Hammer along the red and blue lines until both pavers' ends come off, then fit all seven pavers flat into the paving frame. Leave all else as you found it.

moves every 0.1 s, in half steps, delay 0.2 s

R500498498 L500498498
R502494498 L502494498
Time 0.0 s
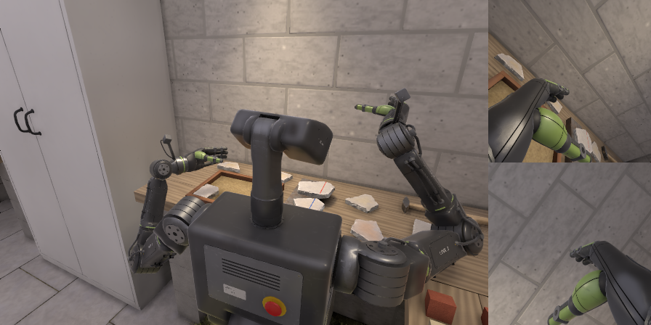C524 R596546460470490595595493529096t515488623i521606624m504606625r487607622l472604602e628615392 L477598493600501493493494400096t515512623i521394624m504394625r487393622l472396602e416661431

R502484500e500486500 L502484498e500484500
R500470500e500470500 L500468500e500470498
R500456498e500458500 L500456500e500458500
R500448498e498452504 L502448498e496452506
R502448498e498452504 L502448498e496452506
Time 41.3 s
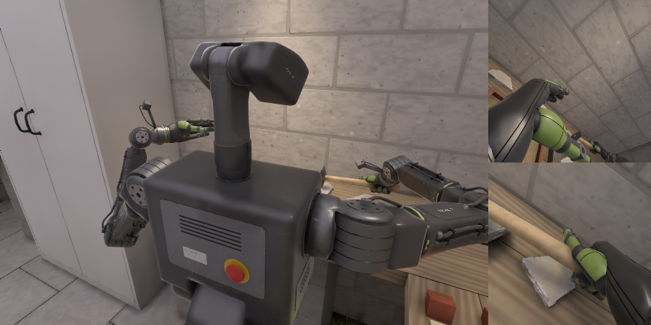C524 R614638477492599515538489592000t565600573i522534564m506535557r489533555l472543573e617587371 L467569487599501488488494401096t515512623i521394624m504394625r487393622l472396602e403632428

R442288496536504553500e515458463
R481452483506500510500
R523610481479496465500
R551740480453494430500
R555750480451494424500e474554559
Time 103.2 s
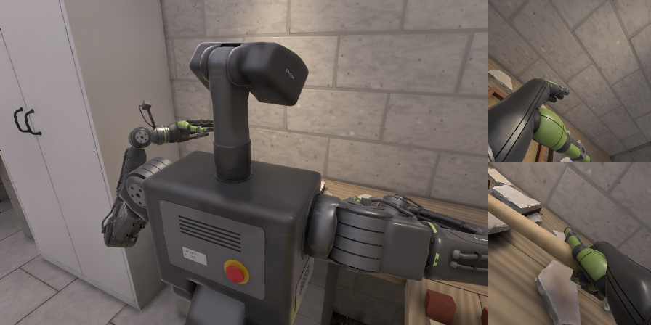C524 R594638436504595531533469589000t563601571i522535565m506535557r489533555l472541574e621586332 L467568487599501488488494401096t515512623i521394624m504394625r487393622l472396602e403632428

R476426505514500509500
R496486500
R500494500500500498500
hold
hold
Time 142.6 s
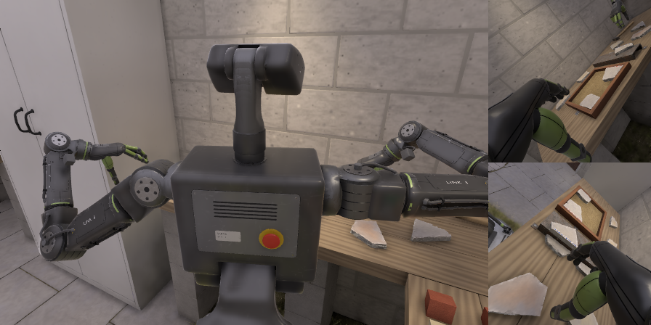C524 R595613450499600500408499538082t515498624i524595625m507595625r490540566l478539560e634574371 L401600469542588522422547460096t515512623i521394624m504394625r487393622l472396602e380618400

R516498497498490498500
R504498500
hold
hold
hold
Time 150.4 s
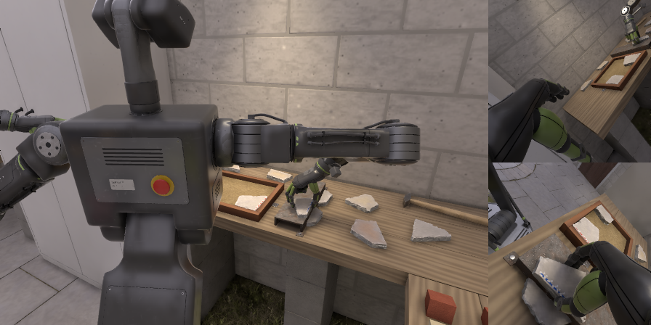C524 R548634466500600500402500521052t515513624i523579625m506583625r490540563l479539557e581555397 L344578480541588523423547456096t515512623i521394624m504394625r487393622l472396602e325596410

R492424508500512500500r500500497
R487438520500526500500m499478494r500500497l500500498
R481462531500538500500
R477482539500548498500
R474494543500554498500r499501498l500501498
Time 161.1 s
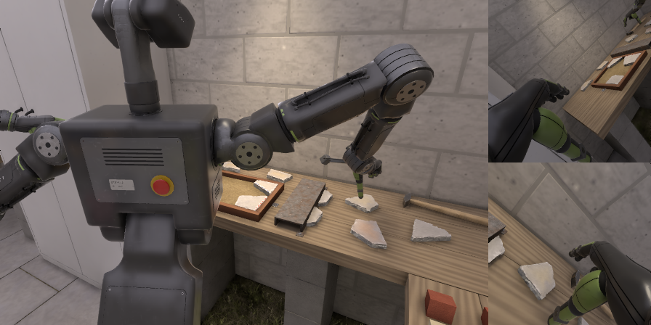C524 R601616464528594521545468583096t515488623i523606624m506606626r490540566l479539559e572517391 L344578480541588523423547456096t515512623i521394624m504394625r487393622l472396602e326596410

R594498445487494514500
R596500443485494517500
R594500445485494519500
R590506449485494521500
R588516451485494521500
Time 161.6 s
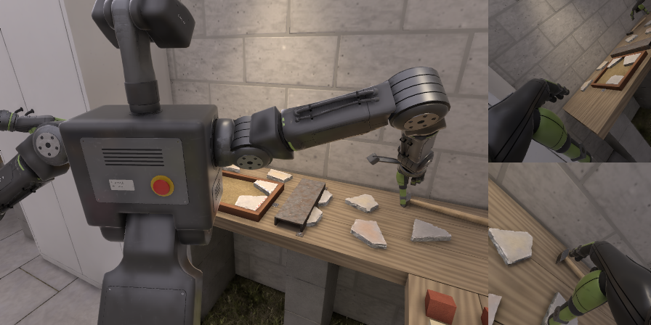C524 R627616449515598510543484589096t515488623i523606624m506606626r490540566l479539559e572526375 L344578480541588523423547456096t515512623i521394624m504394625r487393622l472396602e325596410

R569536463489494516500
R543558478492498510500
R520562489
R506548496
R500526498500500498500
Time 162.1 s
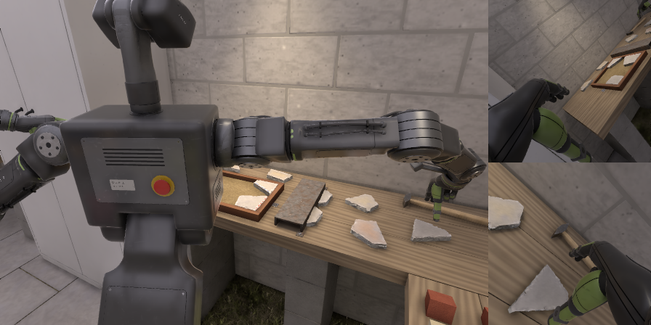C524 R644626439500600501540499592096t515488623i523606624m506606626r490540566l479539559e578545380 L344578480541588523423547456096t515512623i521394624m504394625r487393622l472396602e325596410

R500510500
hold
hold
hold
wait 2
R496498502
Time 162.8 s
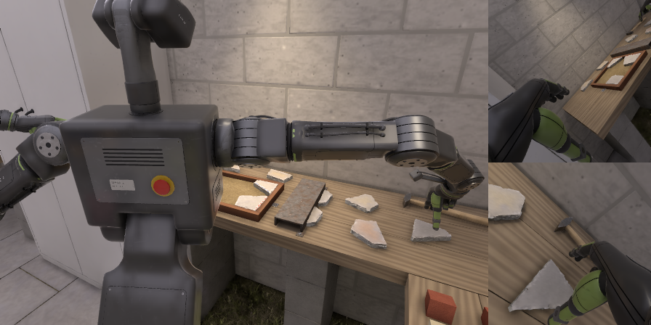C524 R644632439501600501540499592096t515488623i523606624m506606626r490540566l479539559e579548383 L344578480541588523423547456096t515512623i521394624m504394625r487393622l472396602e325596410

hold
hold
R496500500
R492514500
R490528498500502500500
R492534500500504500500
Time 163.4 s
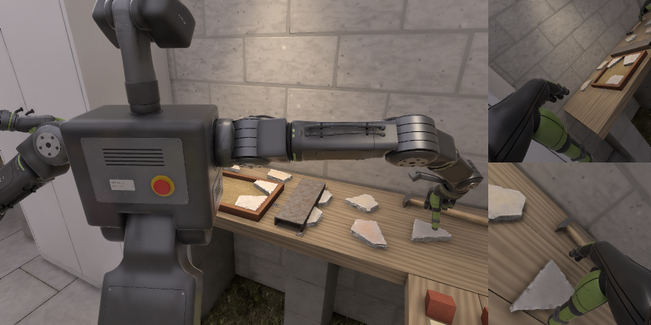C524 R644632439501600501540499592096t515488623i523606624m506606626r490540566l479539559e579548383 L344578480541588523423547456096t515512623i521394624m504394625r487393622l472396602e325596410

R496534500
R498532500
R498528500t500504501i500493501m500495500
R500516500
Rt500506501i500493501
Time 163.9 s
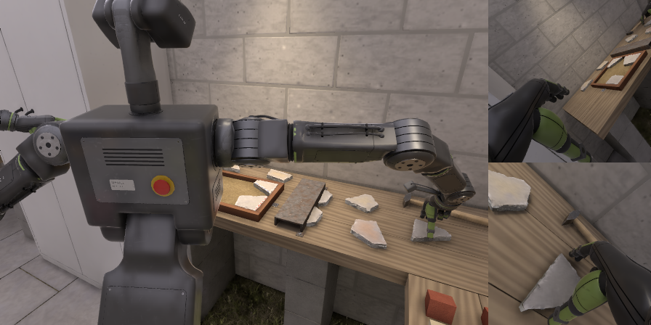C524 R643641438501600501542499591096t515488623i523606624m506606626r490540566l479539559e580551386 L344578480541588523423547456096t515512623i521394624m504394625r487393622l472396602e325596410

Rt500507501i500495500m500496500
Rt500506500i500495500m500496500
Rt500505500i500501500m500496500
Rt500499500m500495500
hold
R498498502m500495500
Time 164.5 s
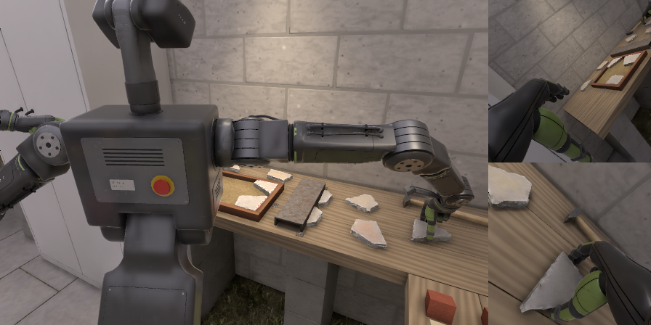C524 R643643438501600501542499591085t515497624i523597625m506598626r490540566l479539559e580552387 L344578480541588523423547456096t515512623i521394624m504394625r487393622l472396602e325596410

Rm500495500
Rm500495500
Rm500495500
Rm501500500
Rt501516502i500493501m500493499r500500499l500500499
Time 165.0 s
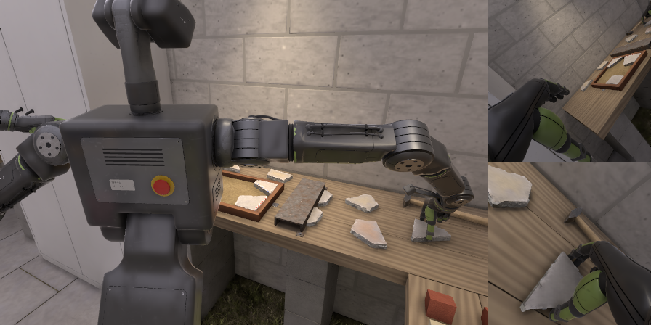C524 R643643439501600501542499591084t515495625i523598626m506591626r490540566l479539559e580552387 L344578480541588523423547456096t515512623i521394624m504394625r487393622l472396602e325596410

Rt501532501i499484502m500486498r500500497l500500497
Rt502543497i499479501m500480496
R498494502m500480497r500500497
R498478502i499480501m500479496r500500497l501501498
R498458500l501501498
R498434500t503537495i499480500m499480496r500500497l501501498
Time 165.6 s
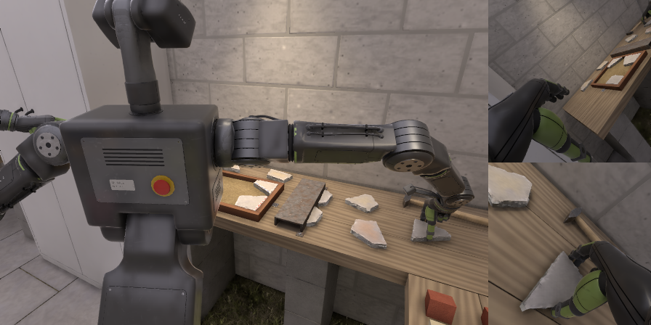C524 R643643438501600500542499591076t514501625i523595626m506589625r490540563l479540557e580552387 L344578480541588523423547456096t515512623i521394624m504394625r487393622l472396602e325596410

R494420502500498500500t503530487i499477494m499479495r500500497l500500498
R482416509500492500500t502524487i499475492m499477495l500500498
R474436513500490500500t498489504i502494499m501502504r500500507l500498506
R482470509t497481509i502504503m501505506
R496492504500498502500t497483509i501503503m501505506
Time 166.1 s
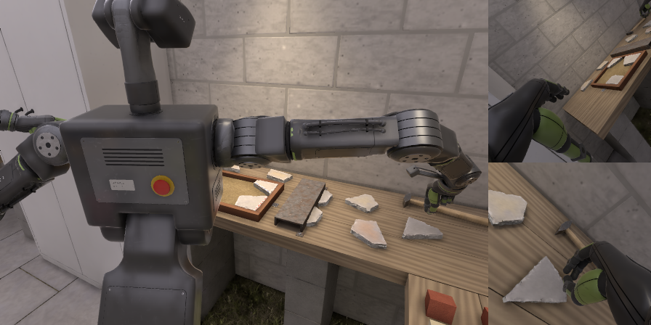C524 R641626439501600501539499592000t518552615i522561622m505556619r490540559l479540553e578543379 L344578480541588523423547456096t515512623i521394624m504394625r487393622l472396602e325596410

Rt499496503i500499501m500498502
Rt500503501i500496500m500496500
Rt500506500i500495500m500494500
Rt500506500i500495500
Rt500505500i500495500m500495500
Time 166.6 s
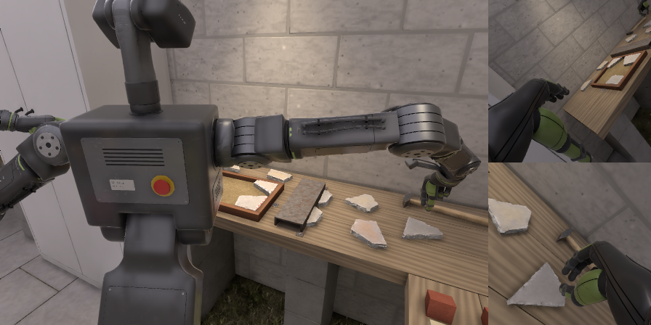C524 R639622440500600501537499593010t515535625i523562625m506559625r490540566l479539560e577541378 L344578480541588523423547456096t515512623i521394624m504394625r487393622l472396602e325596410

Rt500501500i500499500m500500499
R498496502502504498500t500483500i500512500m500516500
R496494500506508496500t500471500i500521500m500529500
R496492498510516494500t500461500i500529501m500533501
R494492498514522492500t501464499i500535500m500534501
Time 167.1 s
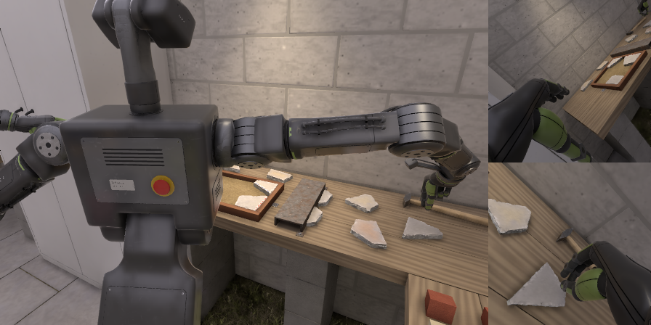C524 R639622440501600501538499593004t515538625i524559625m506557625r490540566l479539560e577541378 L344578480541588523423547456096t515512623i521394624m504394625r487393622l472396602e325596410

R490490500518528491500t501475499i500527499m500527500
R488488500522534489500t500484498m500517499
R488488500524536487500i500506498
R488488500522534487500
R488490500522534487500
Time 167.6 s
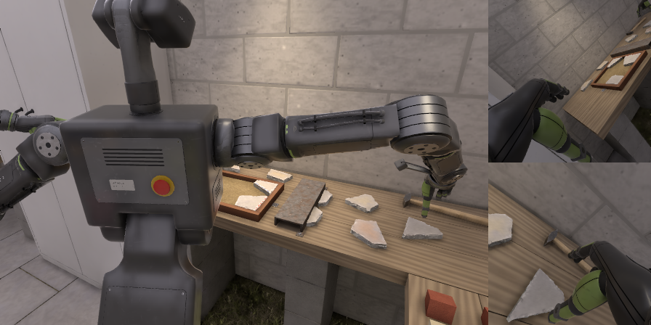C524 R638620440510598514557483580096t516491624i524602626m506604626r490540566l479539560e574536371 L344578480541588523423547456096t515512623i521394624m504394625r487393622l472396602e325596410

R490490500522536487500
R492490502520536489500
R492494502518538493500
R496498504512538498500
R500500504508538504500
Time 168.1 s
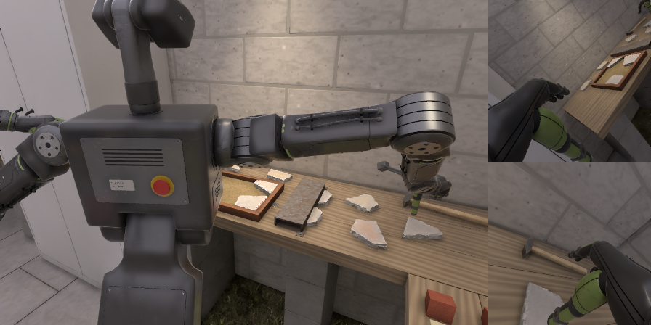C524 R636617440527592527576462552096t515488623i524603625m506606626r490540566l479539560e571534366 L344578480541588523423547456096t515512623i521394624m504394625r487393622l472396602e325596410

R504504504502538510500
R506506504499536514500
R508510504495534516500
R510510502493534518500
R510512504493532520500
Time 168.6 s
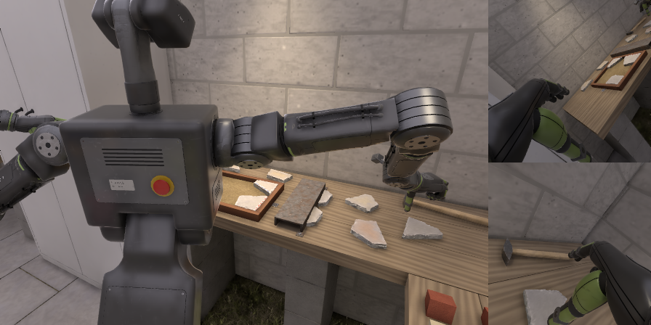C524 R636618441531592522591464520096t515488623i524603625m506606626r490540566l479539560e574533372 L344578480541588523423547456096t515512623i521394624m504394625r487393622l472396602e325596410

R510512504493532522500
R510510502493532520500
R510510502493532520500
R510512502495532520500
R510512502495530520500
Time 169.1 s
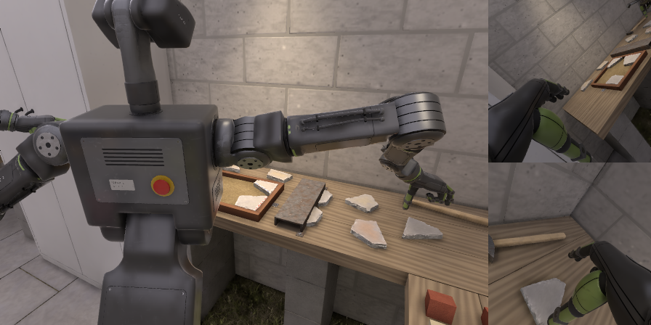C524 R638622441518598508598483492096t515488623i524603625m506606626r490540566l479539560e577537380 L344578480541588523423547456096t515512623i521394624m504394625r487393622l472396602e325596410

R508516502495526516500
R504524502495522514500
R502530502496514508500
R502530502
R500520498500502500500
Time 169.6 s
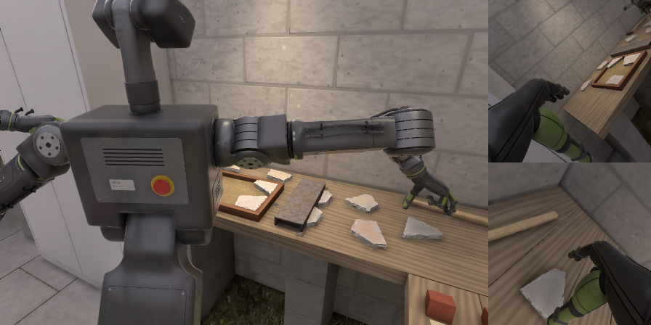C524 R640627441501600500595499468096t515488623i524603625m506606626r490540566l479539560e580546388 L344578480541588523423547456096t515512623i521394624m504394625r487393622l472396602e325596410

R500506498
hold
hold
hold
hold
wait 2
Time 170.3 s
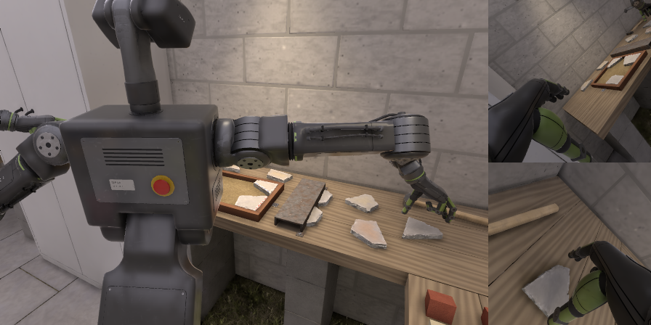C524 R640632441500600500594500465096t515488623i524603625m506606626r490540566l479539560e580549390 L344578480541588523423547456096t515512623i521394624m504394625r487393622l472396602e325596410

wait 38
R500512502
R502526502
R504534502
R504532502500502500500
R500530502
R500526500
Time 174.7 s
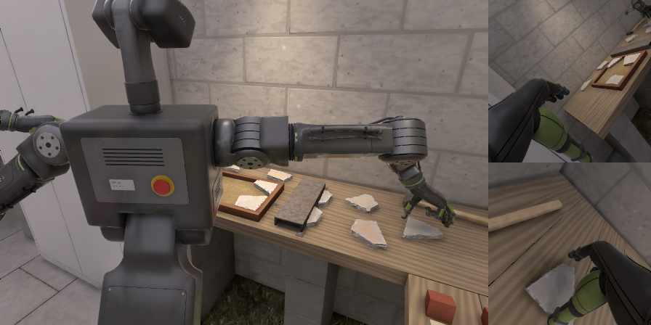C524 R641637441500600500594500465096t515488623i524603625m506606626r490540566l479539560e580552392 L344578480541588523423547456096t515512623i521394624m504394625r487393622l472396602e325596410

R500522500
R500518500
R498510500
hold
hold
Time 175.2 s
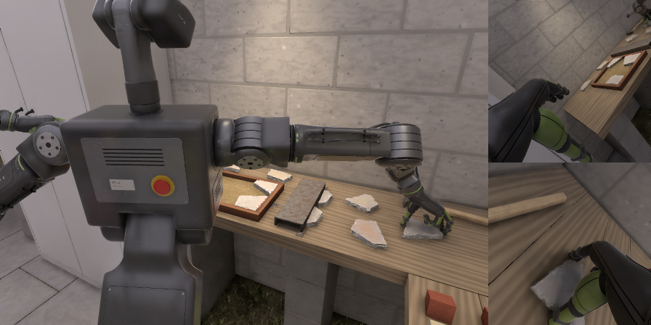C524 R641644441500600500593500464096t515488623i524603625m506606626r490540566l479539560e581556395 L344578480541588523423547456096t515512623i521394624m504394625r487393622l472396602e325596410

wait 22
Rt500510501i500496500m500495500
Ri500496500
Ri500499500
Rt500502501i500504499m500496500
Rt500510502i500501500m500497500r500500499l500501499
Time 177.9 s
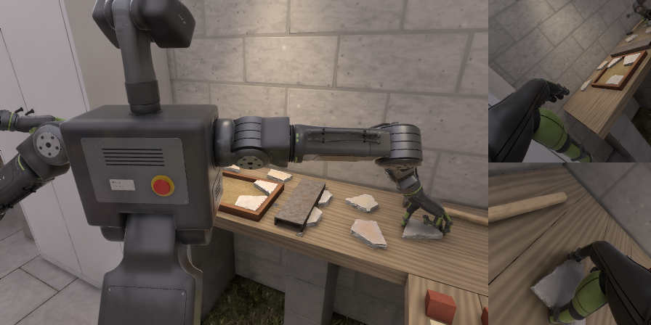C524 R641644441500600500593500464093t515493623i524600626m506602625r490540566l479539560e581556395 L344578480541588523423547456096t515512623i521394624m504394625r487393622l472396602e325596410

Rt500527502i500491502m500489500r500500497l500501498
Rt501543499i499483503m500481500l501500497
Rt502546497i499480504m500477500r500500497l501500497
R500490500m499476499r500500497
R500474498t501543496m500474499l500500497
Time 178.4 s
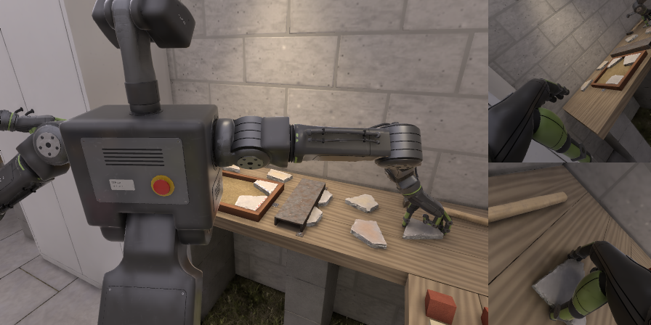C524 R641644441500600500593500464089t516497625i524600626m506602625r490540564l479539558e581556395 L344578480541588523423547456096t515512623i521394624m504394625r487393622l472396602e325596410

R500450500i497489501m501471498r500500497
R500424500i497491501r500500497l500500498
R492408504500498500500l500501498
R480408507500492500500t499539496m503470499r499501497l500501498
R459426518500482500500
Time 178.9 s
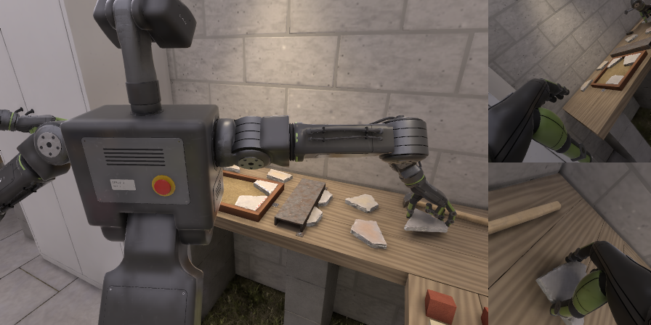C524 R641633441500600500593500464081t517502625i525592628m504604625r491540559l479539554e580551392 L344578480541588523423547456096t515512623i521394624m504394625r487393622l472396602e325596410

R433458532500470500500
R411482543500462500500r500501499l500501499
R404494546500458502500
R402496546500456502500
R402496546500456502500i497491501m502469498r500501499l500501499
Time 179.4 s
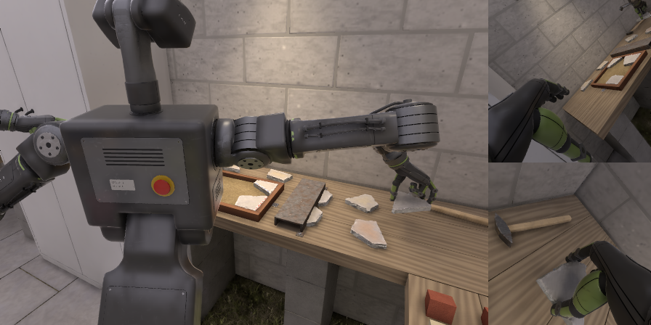C524 R625620448501600500599499488081t516502625i525592628m505605625r490541557l478541552e578541384 L344578480541588523423547456096t515512623i521394624m504394625r487393622l472396602e325596410

R402498546498456502500
R402498546498456500500
R402498548500456500500
R404498548500458502500
R402498546500458502500
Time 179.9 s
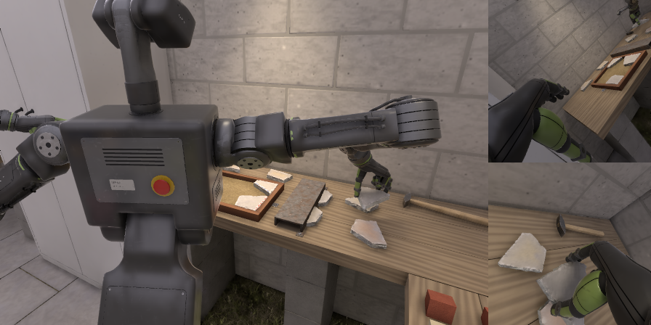C524 R598620460501600500596499529081t516502625i525592628m505604625r490542556l478542551e578539383 L344578480541588523423547456096t515512623i521394624m504394625r487393622l472396602e325596410

R402496546500456502500
R404496546500456502500
R404498546500456502500
R404498546500456500500
R404498546500456500500
